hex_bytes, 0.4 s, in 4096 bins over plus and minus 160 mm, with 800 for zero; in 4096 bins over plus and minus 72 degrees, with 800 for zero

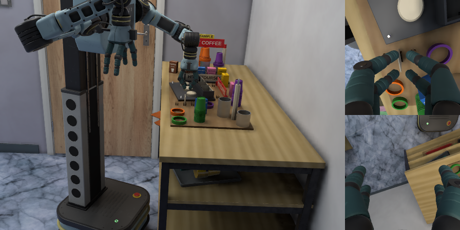R -152 311 1140, 0 100 0, 35 0 94, 112, tips 19 -66 131, 19 66 131, -19 66 131, -19 -66 131. L 102 519 1619, 0 100 1, 99 0 -14, 10, tips 19 13 131, 19 -13 131, -19 -13 131, -19 13 131. Base. Camera 619, 2 39 92, 100 -6 0

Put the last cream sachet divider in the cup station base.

8007FB80280080080000080080080080080080080080080080080080076A7BF8827F67FD785E95800800800800800800800800800800800800800800800
